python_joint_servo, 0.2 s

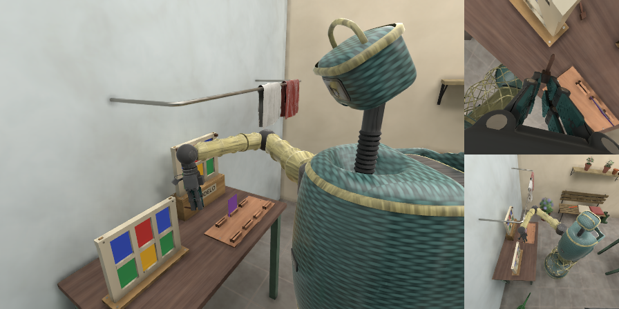R joints 90 83 95 126 102 96 49, 518 -408 237, -11 10 -99, -9 -99 -9, 14. Torso joints 642. Base. Camera 356 521 801, 0 -94 -34, -100 1 -3
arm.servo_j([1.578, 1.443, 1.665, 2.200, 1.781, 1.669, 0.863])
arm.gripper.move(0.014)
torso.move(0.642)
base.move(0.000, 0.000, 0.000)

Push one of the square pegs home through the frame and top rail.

arm.servo_j([1.568, 1.392, 1.701, 2.173, 1.826, 1.694, 1.046])
arm.gripper.move(0.000)
torso.move(0.644)
